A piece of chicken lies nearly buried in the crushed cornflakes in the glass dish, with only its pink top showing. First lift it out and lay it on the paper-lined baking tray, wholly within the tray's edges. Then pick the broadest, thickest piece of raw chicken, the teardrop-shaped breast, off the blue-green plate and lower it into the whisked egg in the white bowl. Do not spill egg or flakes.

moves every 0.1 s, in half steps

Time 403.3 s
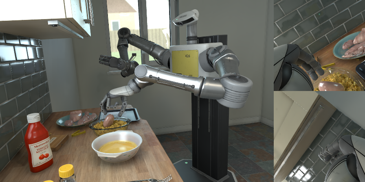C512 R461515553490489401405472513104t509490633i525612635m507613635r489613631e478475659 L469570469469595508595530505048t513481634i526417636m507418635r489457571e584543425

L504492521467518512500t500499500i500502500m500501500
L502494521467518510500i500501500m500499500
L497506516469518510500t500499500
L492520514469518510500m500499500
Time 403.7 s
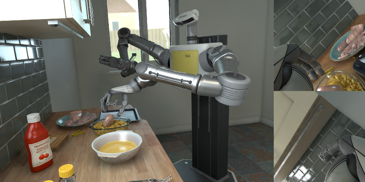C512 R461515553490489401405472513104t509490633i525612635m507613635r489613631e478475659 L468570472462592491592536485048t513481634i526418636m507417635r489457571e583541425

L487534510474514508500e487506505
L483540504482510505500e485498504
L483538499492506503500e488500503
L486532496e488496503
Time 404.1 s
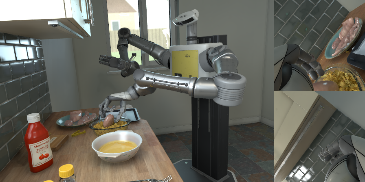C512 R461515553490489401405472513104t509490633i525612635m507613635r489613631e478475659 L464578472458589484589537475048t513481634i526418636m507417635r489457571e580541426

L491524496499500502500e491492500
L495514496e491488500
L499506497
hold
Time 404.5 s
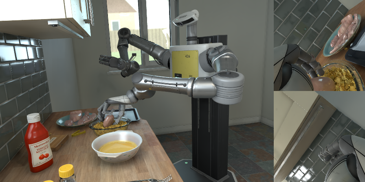C512 R461515553490489401405472513104t509490633i525612635m507613635r489613631e479475659 L462581471458589483589538475048t513481634i526418636m507417635r489457571e579540426

L502500501
hold
hold
Lt500497500i500504500m500503500
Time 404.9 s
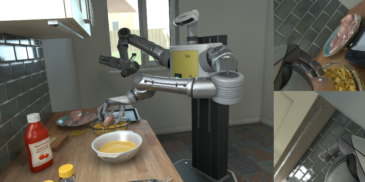C512 R461515553490489401405472513104t509490633i525612635m507613635r489613631e479475659 L462582471458589483589538475048t513481634i526418636m507417635r489457571e579540426

Lt501494500i500507500m500506500
Lt501491500i500510500m500509500
Lt502490500i500510500m500510500
Lt502490500i500506500
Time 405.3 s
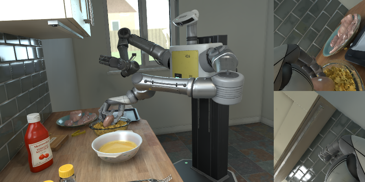C512 R461515553490489401405472513104t509490633i525612635m507613635r489613631e479475659 L462582471458589483589538475026t515471634i526429636m507428635r489457571e579540426

Lt500497500i500505500m500505500
Lt500497500m500505500
Lt500499499i500503499m500502499
Lt501493498i499505498m500504498r500499498
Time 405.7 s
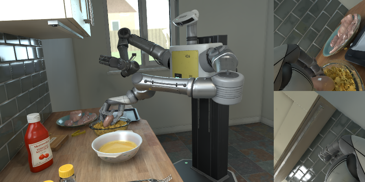C512 R461515553490489401405472513104t509490633i525612635m507613635r489613631e479475659 L462582471458589483589538475022t515470634i526433635m507430636r489457571e579540426

Lt501488497i499507498m499506497r500500497
Lt501489498r500500497
Lt501491498r500500497
Lt500492498m500504499r500500497
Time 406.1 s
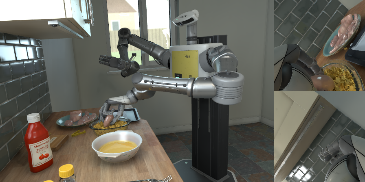C512 R461515553490489401405472513104t509490633i525612635m507613635r489613631e479475659 L462582471458589483589538475016t516466634i525435635m506432635r489457567e579540426

Lt500492498r500500497
Lt500492498r500499497
Lt500492498r500499497
Lt500492498r500499497
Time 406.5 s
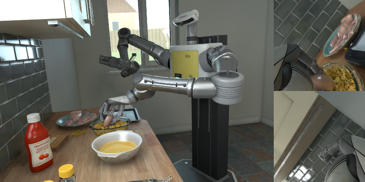C512 R461515553490489401405472513104t509490633i525612635m507613635r489613631e479475659 L462582471458589483589538475016t516465634i525435635m507432635r489456563e579540426

Lt500492498m500505499
Lt500492498r500499498
Lt500492498
Lt500492498r500498499
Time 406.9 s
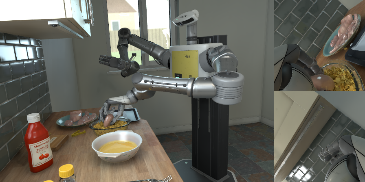C512 R461515553490489401405472513104t509490633i525612635m507613635r489613631e479475659 L462582471458589483589538475016t516465634i525435635m507433636r489455561e579540426

Lt500493498m500504498
Lt500494499
Lt500495499i500504499m500503498
Lt500495499m500503499r500501501
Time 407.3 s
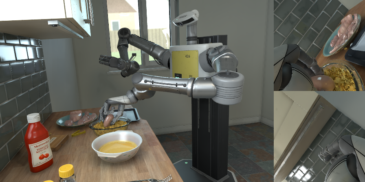C512 R461515553490489401405472513104t509490633i525612635m507613635r489613631e479475659 L462582471458589483589538475016t516466634i526435635m507433635r489453560e579540426

hold
Lt500495499i499503499r500501501
L502490501t500495499m500503499r500500501
L502482501t500496499r500501502
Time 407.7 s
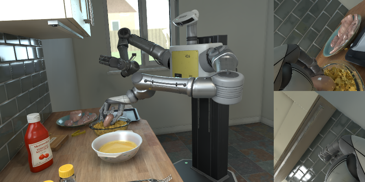C512 R461515553490489401405472513104t509490633i525612635m507613635r489613631e479475659 L462581471458589483589538475017t516467634i526435635m507432635r489454562e579540426

L503472499t500497499i500502500m500502499r500501503
L503466499r500501503
L502468501
L502474501r500500502
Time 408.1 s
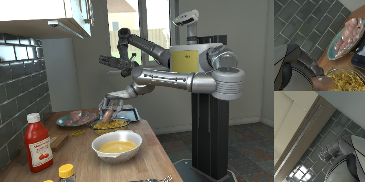C512 R461515553490489401405472513104t509490633i525612635m507613635r489613631e479475659 L462575471458589483589538475018t516468634i526435636m507432635r489455565e578536425

L504486502
hold
hold
hold
L500490509502502501500t500495499
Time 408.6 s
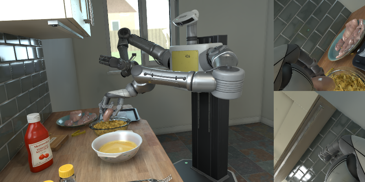C512 R461515553490489401405472513104t509490633i525612635m507613635r489613631e479475659 L462574471458589483589538475018t516468634i526435636m507432635r489455566e578535425

L499482522508502501500
L499476543514504504500
L497478562522506505500
L499486578527508508500
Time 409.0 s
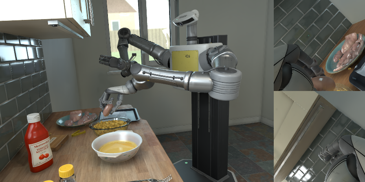C512 R461515553490489401405472513104t509490633i525612635m507613635r489613631e479475659 L461570482455589495587543477018t516468634i526435636m507432635r489455566e576536426

L499496587530508507500
L499506591532510507500
L498514589532510507500
L500524581529508508500
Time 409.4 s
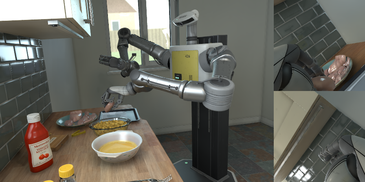C512 R461515553490489401405472513104t509490633i525612635m507613635r489613631e479475659 L460572501451586517584551481018t516468634i526435636m507432635r489455566e572546430

L498532574525508507500t500496499
L499538567523506508500
L498542560521506507500
L500540550515504505500t500495499
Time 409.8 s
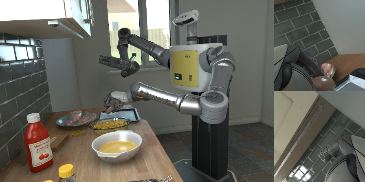C512 R461515553490489401405472513104t509490633i525612635m507613635r489613631e479475659 L459580515449579533581558486019t515468634i526435636m507432635r489455566e571561437

L500534539510504502500
L501528527505502502500t501494499i499503499r500500499
L502524516
L502518510
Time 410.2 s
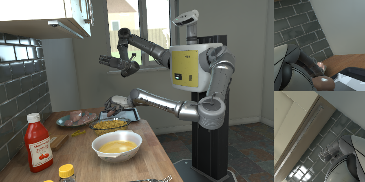C512 R461515553490489401405472513104t509490633i525612635m507613635r489613631e479475659 L459586520448578536580559487018t516468634i526435636m507432635r489455565e570568441

L504512506t500495499i500502499
Lt500496499
Lr500500501
L502498501
L502498501t501493499i499503499m500503499
Lr500500499
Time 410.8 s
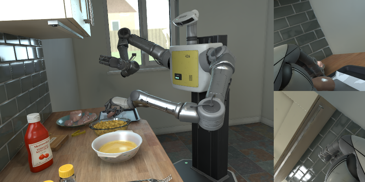C512 R461515553490489401405472513104t509490633i525612635m507613635r489613631e479475659 L459587521448578536580559487018t516468634i526435635m507432635r489455566e570570442

Lt499500500i500495501m500496500r500500501
Lt497514500i500482501m500484501r500501503
Lt496523499i500474500m500476500r500501505
Lt496522499i500478499m500480500r500501504
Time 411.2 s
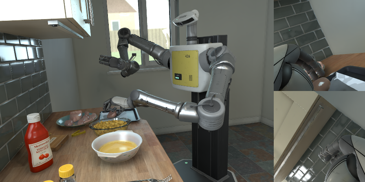C512 R461515553490489401405472513104t509490633i525612635m507613635r489613631e479475659 L459587521448578536580559487048t514477634i526414636m507413636r489456570e570570442

Lt497522499
Lt497522499
Lt496523499
Lt496523499
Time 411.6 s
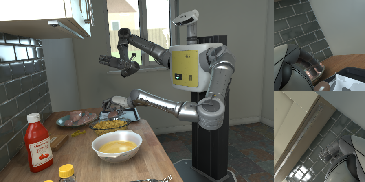C512 R461515553490489401405472513104t509490633i525612635m507613635r489613631e479475659 L459586521448578536580559487060t513483633i526406635m507407636r489457571e570569442

Lt496524499
R503498499 Lt496525498
L508510497t496525498
L511510496t496526498
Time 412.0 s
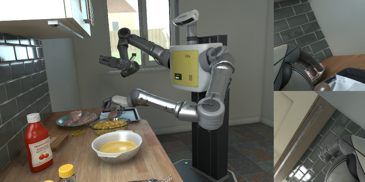C512 R461515553490489401405472513104t509490633i525612635m507613635r489613631e479475659 L459586521448577536579559487062t513485633i526406635m507407636r489457571e570569442

L516508494t496526497
L520508494
L527508494
L528508495t497521497
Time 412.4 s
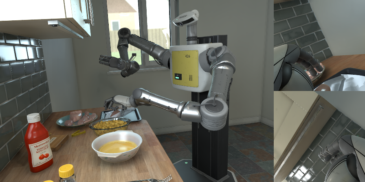C512 R461515553490489401405472513104t509490633i525612635m507613635r489613631e479475659 L463585520448578536580559487066t512488633i526406635m507407636r489457571e573570441

L528508495t497518497
L530506496t498514497e525514498
L528502495t498512498
L527498494
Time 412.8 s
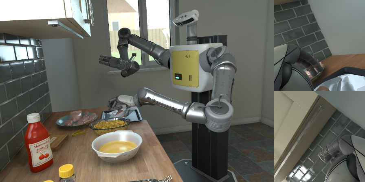C512 R461515553490489401405472513104t509490633i525612635m507613635r489613631e479475659 L468585520448578536580559487071t512493631i526406635m507407636r489457571e577571440

L518492495
L512484497503500499500
L504468500503498497500
L500456500508496492500
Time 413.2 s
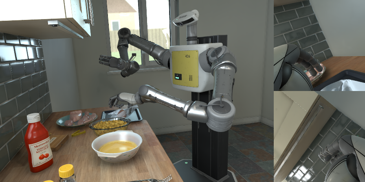C512 R461515553490489401405472513104t509490633i525612635m507613635r489613631e479475659 L469580519449578536581558489079t510502630i526406635m507407636r489457571e578570439

L487450501513492486500
L478452499516492483500t501494502
L482468501512494488500t501490503
Lt501490503
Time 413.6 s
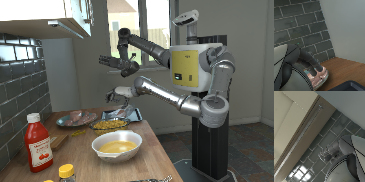C512 R461515553489489401405472513104t509490633i525612635m507613635r489613631e479475659 L466573520455579541587550498072t511495633i526406635m507407636r489457571e572566439

Lt501495502
hold
hold
hold
hold
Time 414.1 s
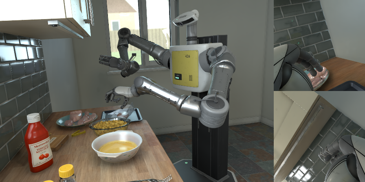C512 R461515553490489401405472513104t509490633i525612635m507613635r489613631e479475659 L466573520455579541586550498070t512492634i526406635m507407636r489457571e572566439

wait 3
L504498500501498494500
L504500502502498486500
L503500503502496475500
L504502506504494467500
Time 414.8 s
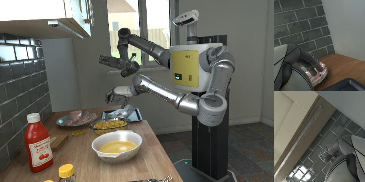C512 R461515553490489401405472513104t509490633i525612635m507613635r489613631e479475659 L466573520462583541591542500070t512492634i526406635m507407636r489457571e569563439

L504502506503492462500
L505502504502494460500
L505502504502494460500
L505504504502494460500
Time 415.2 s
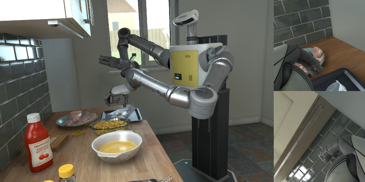C512 R461515553489489401405472513104t509490633i525612635m507613635r489613631e479475659 L468575521484589542599515505070t512492634i526406635m507407636r489457571e560556440

L505504504502494461500e459478519
L505504504503494462500
L505510504503492462500
L501518503503492462500
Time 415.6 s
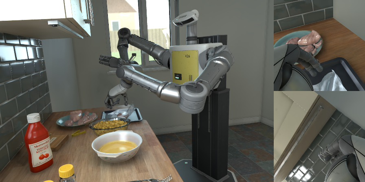C512 R461515553489489401405472513104t509490633i525612635m507613635r489613631e479475659 L469576522507589544599487510070t512492634i526406635m507407636r489457571e552551444

L498528504502494466500
L497538501501496472500
L497538501502498481500
L501532498
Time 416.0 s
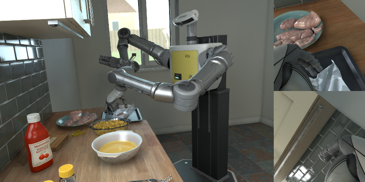C512 R461515553489489401405472513104t509490633i525612635m507613635r489613631e479475659 L469583523524585546593467513070t512492634i526406635m507406636r489457571e547551449

L503522499499500497500
L503512499m499500500
L502506501
L498506499
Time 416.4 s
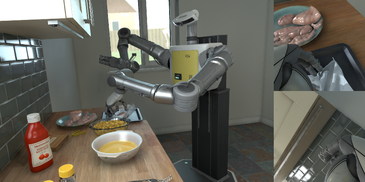C512 R461515553490489401405472513104t509490633i525612635m507613635r489613631e479475659 L468586523525585546593466513069t512492634i526406635m507408635r489457571e547552449

L494504499i499501501
L489504500m499496501
L483502499m499494501
L478502499m500492501
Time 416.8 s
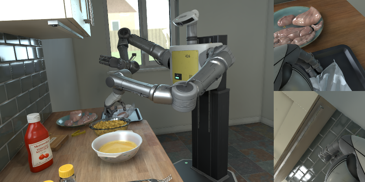C512 R461515553490489401405472513104t509490633i525612635m507613635r489613631e479475659 L466587523525585546593466513067t512492634i525407636m506412635r489457571e546552450

L477502498i500500499m500491501
L478502499m500490501
L480502500m500489501
L483502499m500489501
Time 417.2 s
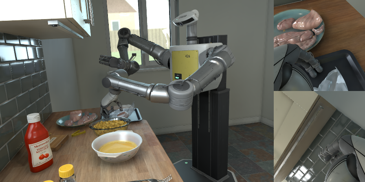C512 R461515553489489401405472513104t509490633i525612635m507613635r489613631e479475659 L461586522525585546593466513068t512492634i525407635m507410634r489457571e543551453

L489502500m500489501
L494504499m500489502
hold
Lm499488502
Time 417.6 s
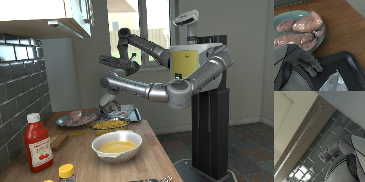C512 R461515553490489401405472513104t509490633i525612635m507613635r489613631e479475659 L459586522525585546593466513068t512492634i525407635m507409635r489457571e542550454

hold
Lm499488501
Lm499487501
L503494499
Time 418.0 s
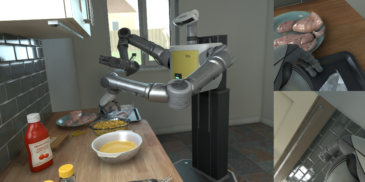C512 R461515553490489401405472513104t509490633i525612635m507613635r489613631e479475659 L459586523524585546593466513069t512492634i525407635m507408635r489457571e542550454

L504478500
L504466500
L504460500m500502500
L504464500m501509500
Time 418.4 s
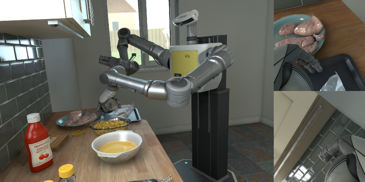C512 R461515553490489401405472513104t509490633i525612635m507613635r489613631e479475659 L459581523525585546593466513074t512492634i525407635m506396636r489457571e541547453

L503474499m501510499
L503486499
hold
hold
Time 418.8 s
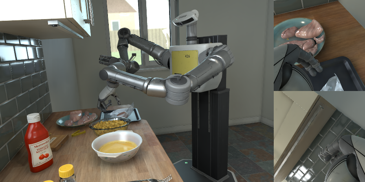C512 R461515553490489401405472513104t509490633i525612635m507613635r489613631e479475659 L459578522525585546593466513070t512492634i525407635m507406635r489457571e540545453

hold
L511500505498500499500e498506505
L522502514494502499500e498506505
L537506525489504500500
L547512532486506498500
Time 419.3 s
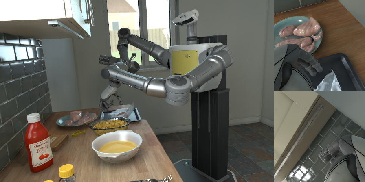C512 R461515553490489401405472513104t509490633i525612635m507613635r489613631e479475659 L463578525526587542593466513070t512492634i525407635m507406635r489457571e540546453

L544518528487504499500
L536524522492504499500
L523528512
L512528507498502499500
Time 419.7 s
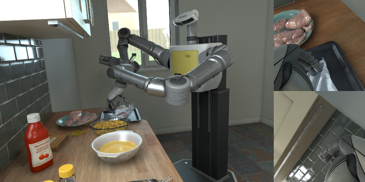C512 R461515553490489401405472513104t509490633i525612635m507613635r489613631e479475659 L470583530527589536593466513070t512492634i525407635m507406635r489457571e540546453

L507520503
L504512502
L502506501
L498502499
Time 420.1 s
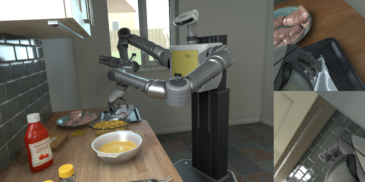C512 R461515553490489401405472513104t509490633i525612635m507613635r489613631e479475659 L471586530527589535593466513069t512492634i525407635m507408634r489457571e541548453

L494502499m499498501
L487502499
L482500496
L480500496m500494502
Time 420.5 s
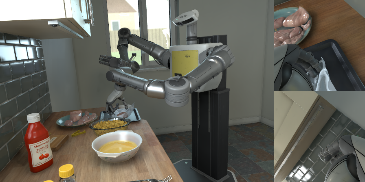C512 R461515553490489401405472513104t509490633i525612635m507613635r489613631e479475659 L468587530528589535593466513067t512492634i525407635m506410635r489457571e540547455

L477500497
L479500497m500493502
L482502496m500491501
L488502497
